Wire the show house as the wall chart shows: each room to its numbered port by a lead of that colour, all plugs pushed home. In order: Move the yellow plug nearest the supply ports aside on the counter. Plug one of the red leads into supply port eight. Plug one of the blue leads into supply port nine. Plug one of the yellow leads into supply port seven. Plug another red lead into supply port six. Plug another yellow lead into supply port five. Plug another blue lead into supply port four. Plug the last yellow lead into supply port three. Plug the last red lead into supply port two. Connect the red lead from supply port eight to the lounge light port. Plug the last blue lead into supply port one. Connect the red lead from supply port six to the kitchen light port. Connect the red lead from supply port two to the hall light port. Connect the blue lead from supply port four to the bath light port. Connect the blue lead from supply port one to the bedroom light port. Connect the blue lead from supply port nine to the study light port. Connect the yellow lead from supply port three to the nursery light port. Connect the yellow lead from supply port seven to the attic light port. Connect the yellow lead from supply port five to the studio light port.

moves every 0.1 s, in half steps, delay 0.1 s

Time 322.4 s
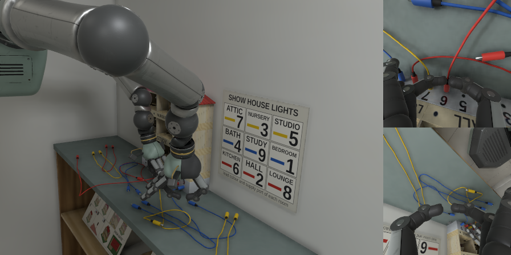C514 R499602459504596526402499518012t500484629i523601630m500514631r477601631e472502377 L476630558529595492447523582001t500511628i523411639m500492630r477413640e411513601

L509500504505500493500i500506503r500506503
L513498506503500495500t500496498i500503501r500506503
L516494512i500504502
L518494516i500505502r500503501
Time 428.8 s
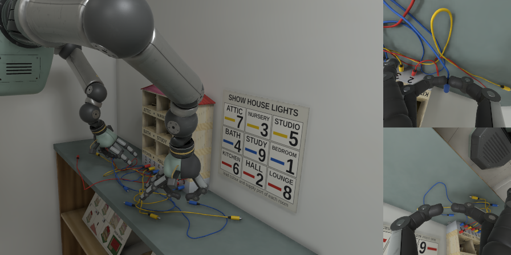C514 R499602459504597526401500517012t500484629i523602629m500514631r477603629e473495380 L431621587536587533418513556001t500512629i523409638m500492631r477410638e373512617

L555504512483558493500e444472524
L550516513485550494500e451504514
L540530513488538496500t500497499i500501501m500504498r500500501e469528502
L528534512489524502500e491530496
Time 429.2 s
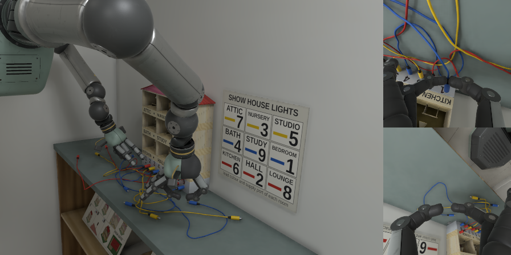C514 R499602459504597526402500517012t500484629i523602629m500514631r477603629e473495379 L442625589545589509443521579001t500511629i523409638m500493631r477410638e364511620

L520532514489512509500r500501501e516520492
L518522513485510521500m500503498
L518508513479510529500
L513500509483506524500t500498499r500499500
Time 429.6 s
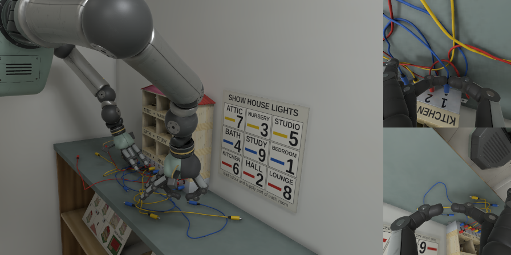C514 R499602459504597526402500517012t500484629i523602629m500514631r477603629e473495379 L447630592532594495447523582001t500511629i523410639m500492631r477411639e371512618

L507500505490504517500i500499499m500504498
L500498503496502509500
hold
Lr500499499
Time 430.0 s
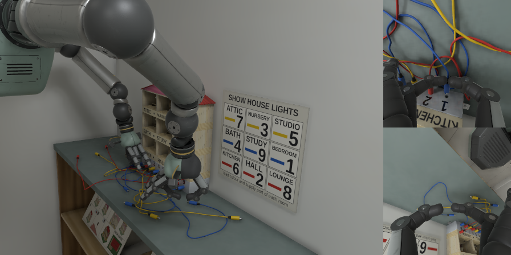C514 R499602459504597526402500517012t500484629i523602629m500514631r477603629e473495379 L447631593524596490446522581001t500511629i523410638m500492631r477409639e375512616

hold
hold
L499498502r500501500
L500496503
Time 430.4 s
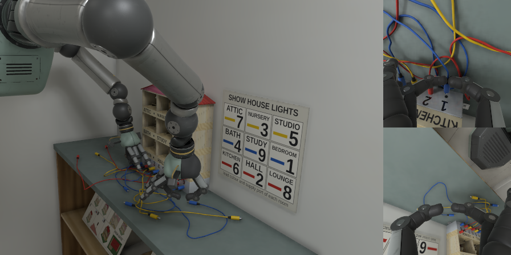C514 R499602459504597526402500517012t500484629i523602629m500514631r477603629e473495379 L447630593524596490446522581001t500511629i523409638m500492631r477409638e375512616

L504496505
L505498506
L505502506
L505504506
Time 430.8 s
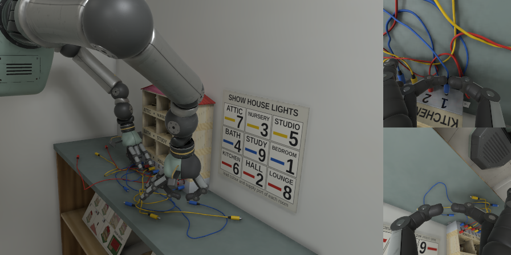C514 R499602459504597526402500517012t500484629i523602629m500514631r477603629e473495379 L449630594524596490446522581001t500511629i523409638m500492631r477410638e376512616

L504502505
hold
L500498503
hold
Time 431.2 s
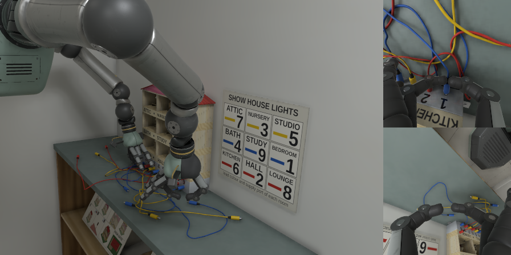C514 R499602459504597526402500517012t500484629i523602629m500514631r477603629e473495379 L450631595524596490446522581001t500511629i523409638m500492631r477410638e377512615

R497498500
hold
Lt500497498m500505497
L502498501t500496498i500504503m500507497r500503502
L503500502i500506504m500507496r500505503
Li500507504r500506504
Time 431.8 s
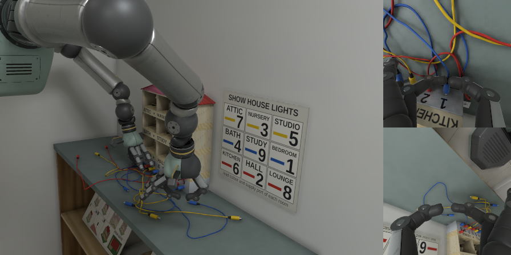C514 R499602459504597526402500517012t500484629i523602629m500514631r477603629e473495379 L450631595524596490446522581001t500511629i523411639m500493631r477411639e377512615

L503498502501500496500i500507504r500506504
L503496502503500492500i500506503r500507503
L504494505505500489500i500505503
L507492507507500490500i500504502r500504502
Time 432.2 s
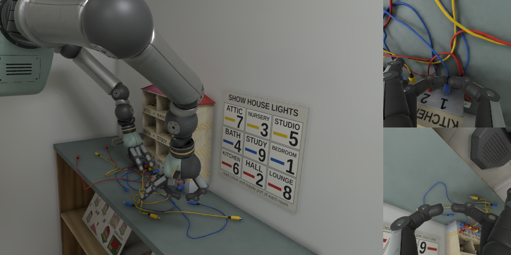C514 R499602459504597526402500517012t500484629i523602629m500514631r477603629e473495379 L450631595527596491447523582001t500511629i523419644m500493631r477419644e375513616

L513490509506500492500
L516492512
L518492513501500496500
L519490511
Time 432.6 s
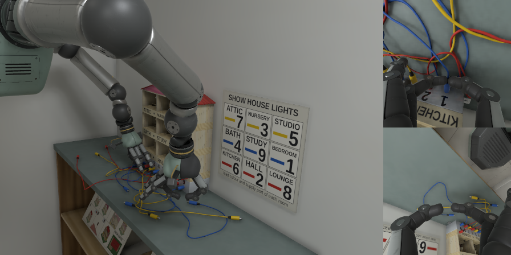C514 R499602459505597526401500517012t500484629i523602629m500514631r477603629e473495379 L450631595530595494448522583001t500511629i523422645m500493631r477421645e374513616

L516492512
hold
hold
L510494507
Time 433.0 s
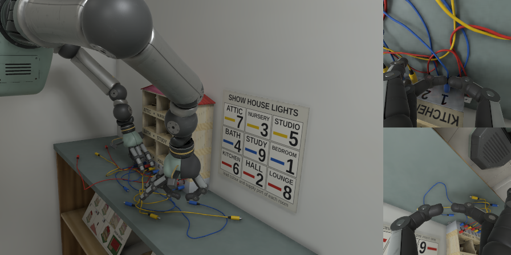C514 R499602459504597526402500517012t500484629i523602629m500514631r477603629e473495379 L451631596531595493448523583001t500511629i523422645m500493631r477422645e375513616

L505496503501500498500
L502498501500500500500e506492499
L497498498497500500500
L495498497t500498498i500494497m500504497r500494497
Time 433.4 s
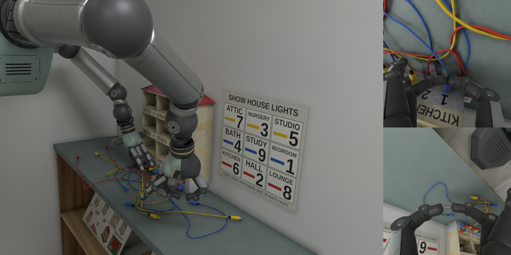C514 R499602459504597526402500517012t500484629i523602629m500514631r477603629e473495379 L451631596531595493448523582001t500511629i523422645m500493631r477422645e375512616

Lt500502499i500486492m500498499r500486492
L492496497t500504500i500477485m500494500r500483490
L489492495t500504500m500493500r500484490
L486486492i500489491r500488491
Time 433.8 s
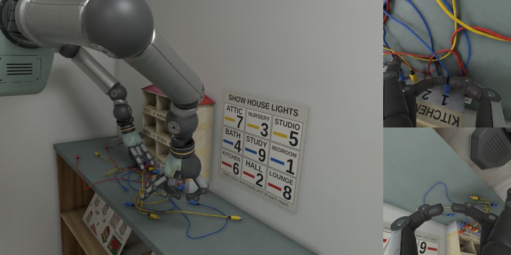C514 R499602459504597526402500517012t500484629i523602629m500514631r477603629e473495379 L451630595531595492448523582006t500513629i523405635m500490630r477407637e374512617

L483482490i500496496r500493494
L473478493500496500500m500499500
L462476495502490501500
L442472506504476501500r500498498
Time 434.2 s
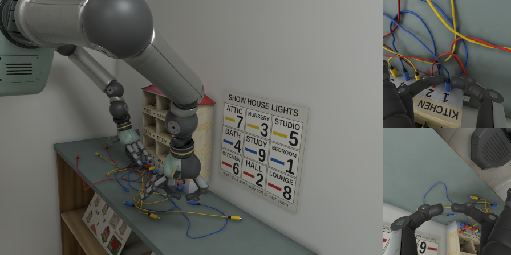C514 R499602459504597526402500517012t500484629i523602629m500514631r477603629e473495379 L446626593531595493446523581012t500515629i523398629m500486630r477399631e369509619

L421470518506460502500
L399476529507446505500e431484517
L384484536507436507500r500497497e432486513
L379492539507430510500r500497497e437494509
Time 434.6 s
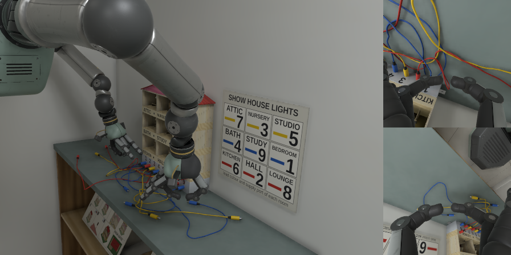C514 R499602459504597526402500517012t500484629i523602629m500514631r477603629e473495379 L427621598528596508422518559012t500515629i523398629m500486630r477399631e353506623

L379498539507430510500e440502504
L379502539505430511500e446502501
L379506539504430512500e451502500
L390510537502438511500e458502497
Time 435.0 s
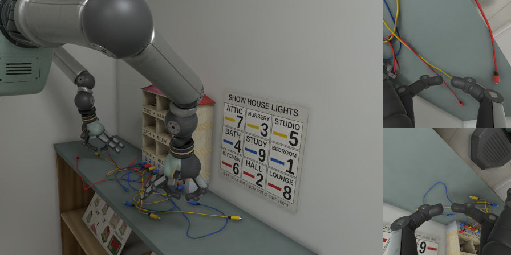C514 R499602459504597526402500517012t500484629i523602629m500514631r477603629e473495379 L400621607512596523401510510012t500516629i523398629m500486630r477399631e339506624

L408512533501446508500e468500497
L432512523501460508500
L459508513501476506500
L481504506
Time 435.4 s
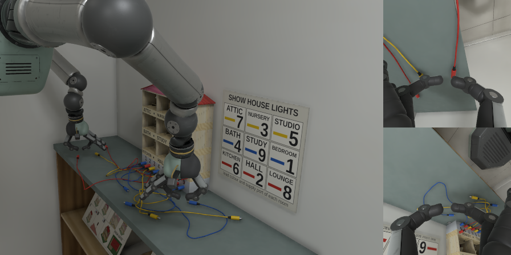C514 R499602459504597526402500517012t500484629i523602629m500514631r477603629e473495379 L382623613498597526403505475012t500516629i523398629m500486630r477399631e333506623

hold
hold
L498498499500500500500
hold
L496504502499502502500
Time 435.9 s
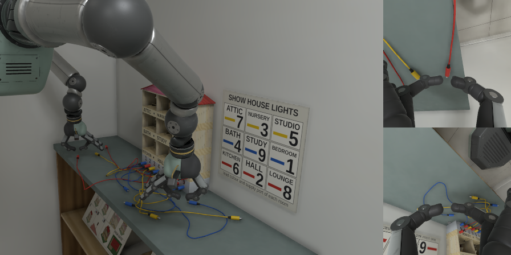C514 R499602459504597526402500517012t500484629i523602629m500514631r477603629e473495379 L381623613497597526404504473012t500516629i523398629m500486630r477399631e333506623

L497512505499504502500
L496522502
L497530500
L497534500
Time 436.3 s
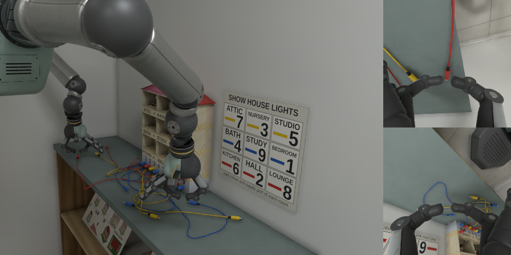C514 R499602459504597526402500517012t500484629i523602629m500514631r477603629e473495379 L380628614496597526403503474012t500516629i523398629m500486630r477399631e334508623

L498534499
L498528499e503524495
L498520499e496522495
L498508499
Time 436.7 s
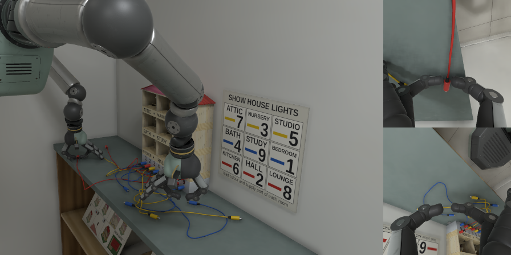C514 R499602459504597526402500517012t500484629i523602629m500514631r477603629e473495379 L380634614496597526403503474012t500515628i523398629m500486630r477399631e335513622

Li500501501
hold
hold
L498500503t500501501
L498498503i500501502
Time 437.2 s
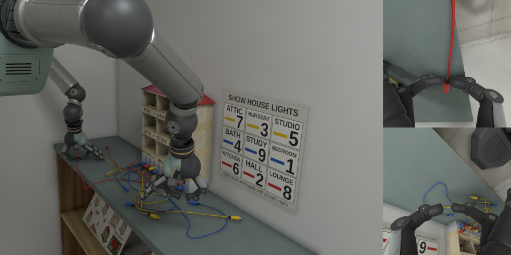C514 R499602459504597526402500517012t500484629i523602629m500514631r477603629e473495379 L380634614496597525403503475011t500515628i523398629m500486630r477399631e334513622

L498500503
L497502500t500501501i500501501
L497502500t500497501i500501500m500503500r500498498
Lt500496501i500499499m500505500
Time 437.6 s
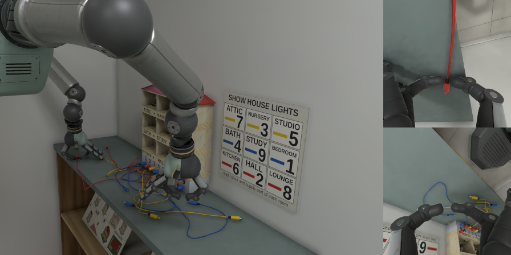C514 R499602459504597526402500517012t500484629i523602629m500514631r477603629e473495379 L380634615497597526403503475011t500515628i523398630m500486630r477400631e334513622

hold
Lt500496500m500505500
Lm500505500
Lt500501500m500502499
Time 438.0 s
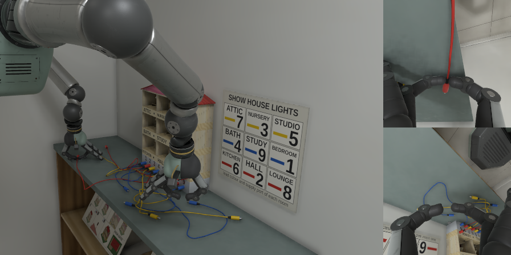C514 R499602459504597526402500517012t500484629i523602629m500514631r477603629e473495379 L380634615497597526403503475002t500511629i523398630m500491631r477400632e334513622

Lt500499499i500502502m500504497r500501500
Li500505505r500503503
L497500500t500497499i500507506m500505498r500505504
L497496500i500508506r500504503
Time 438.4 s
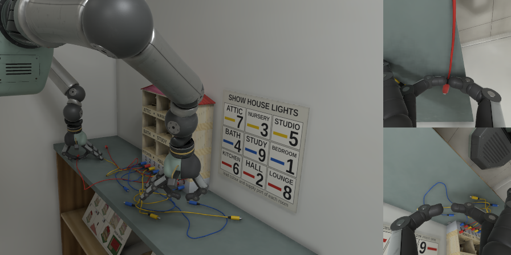C514 R499602459504597526402500517012t500484629i523602629m500514631r477603629e473495379 L380634615497597526403504475002t500512628i523399631m500492630r477404635e334513622

L497488500m500504499r500504503
L497482500i500507505m500505498r500504503
L498480499i500507505m500504498
L498484499t500498499i500507504m500503498r500501500
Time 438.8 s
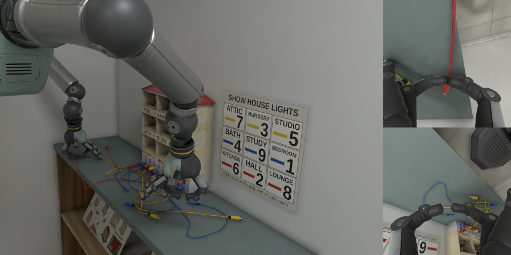C514 R499602459504597526402500517012t500484629i523602629m500514631r477603629e473495379 L380631615497597526403503474001t500511629i523407637m500492630r477408638e332511622

L498490499i500505503r500497498
Li500501501r500497498
Li500498499r500500499
Lr500498499
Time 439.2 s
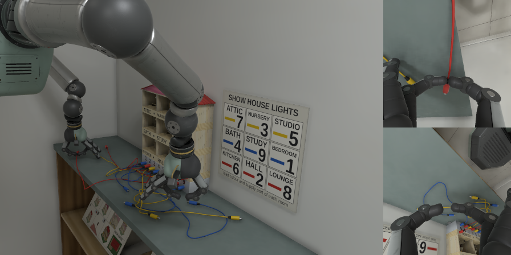C514 R499602459504597526402500517012t500484629i523602629m500514631r477603629e473495379 L380630615496597526403503474001t500511629i523411639m500492630r477407637e332511622

Lr500499499
L497494500i500499499r500502501
L497486500r500502501
L505474496500502500500r500502501
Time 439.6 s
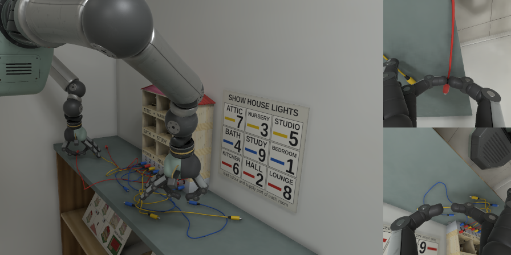C514 R499602459504597526402500517012t500484629i523602629m500514631r477603629e473495379 L380629615496597526403503474001t500511629i523410638m500492630r477408638e332510622

L514460490500508500500
L531460480498518499500
L554470469497528498500
L573482459497538498500e561498504
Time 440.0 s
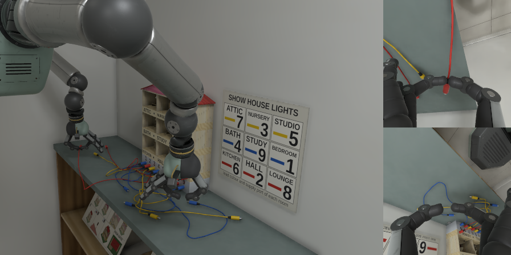C514 R499602459505597526402500517012t500484629i523602629m500514631r477603629e473495379 L387621611501597524401504487001t500511629i523410638m500492630r477409638e334508623

L588492452497544498500e577502503
L597496446495548497500e577508498
L598498445495550497500e577508496
L595498445495550497500e580504491
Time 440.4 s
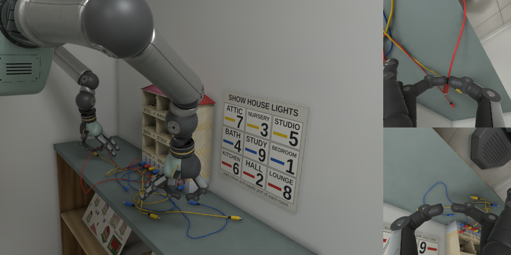C514 R499602459504597525402500517012t500484629i523602629m500514631r477603629e473495379 L409620600510598520403506523001t500511629i523409638m500492630r477409638e351509623

L595498445494550498500
L597498446494552498500
L597500446494550498500
L597500449494550498500e581502472
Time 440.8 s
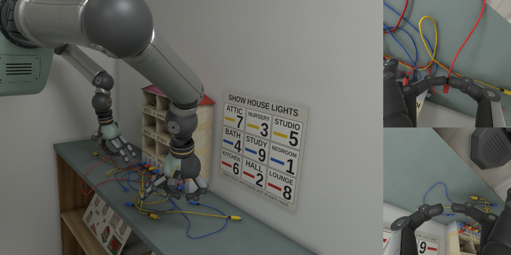C514 R499602459504597526402500517012t500484629i523602629m500514631r477603629e473495379 L431620587517598510419508558001t500511629i523409638m500492630r477409638e369510619

L598500452496548499500e581498469
L585500463496540499500e573500466
L572502475496532499500
L554502489497522500500
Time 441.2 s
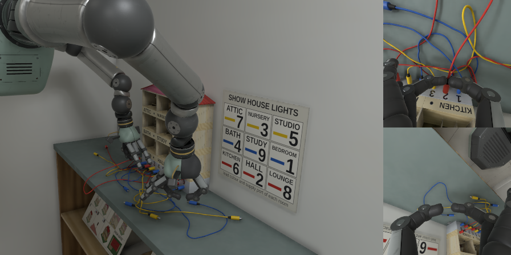C514 R499602459504597526402500517012t500484629i523602629m500514631r477603629e473495379 L451621579518598501441510580001t500511629i523409638m500492630r477409638e385510612

L533502502498510499500
L517502507
L507502507
L502500504
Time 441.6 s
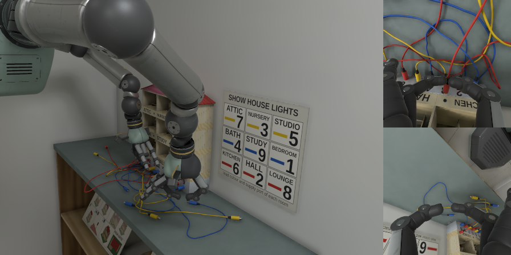C514 R499602459504597526402500517012t500484629i523602629m500514631r477603629e473495379 L457622580518598500445510583001t500511629i523409638m500492630r477409638e388511609

hold
hold
hold
hold
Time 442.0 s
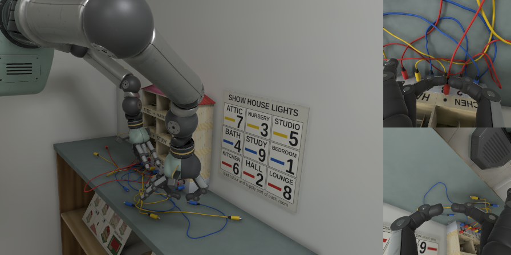C514 R499602459504597526402500517012t500484629i523602629m500514631r477603629e473495379 L457622580518598500445510583001t500511628i523409638m500492630r477409638e389511609

hold
hold
L497496500
L499494502500502500500
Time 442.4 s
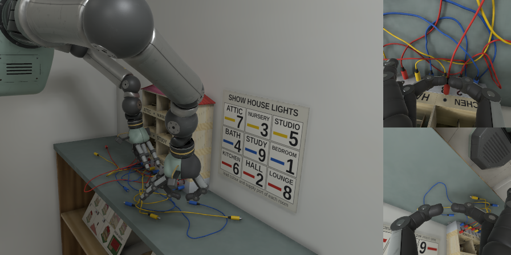C514 R499602459504597526402500517012t500484629i523602629m500514631r477603629e473495379 L457622580518598500445510583001t500511628i523409638m500492630r477409638e388511609

L502492501
L503494502
L507498505
L510500507
